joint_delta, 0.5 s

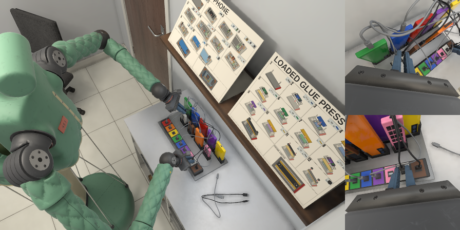R joints 34 35 -72 108 9 -56 53, 702 -18 80, 63 29 -72, 42 -91 1, 15. L joints 24 57 -54 119 23 -48 44, 692 262 161, 65 -25 -72, -35 -94 1, 8. Torso joints 915. Base. Camera 578 -699 1625, 2 54 -84, 100 -9 -3

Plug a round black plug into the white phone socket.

R500499500499501500500485 L501500500500501500500493 B500500500
